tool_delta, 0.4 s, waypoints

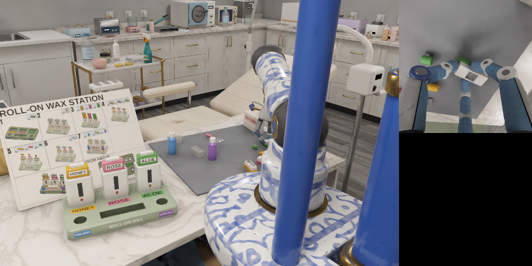R 278 588 1305, 0 100 -1, 97 0 24, 25, tips 0 -21 147, 16 9 147, -19 11 147. Base. Camera 622, 0 39 92, 100 -1 0

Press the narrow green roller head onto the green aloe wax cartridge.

R500500491500500500484t500507496i488493494m511493495 B500500500
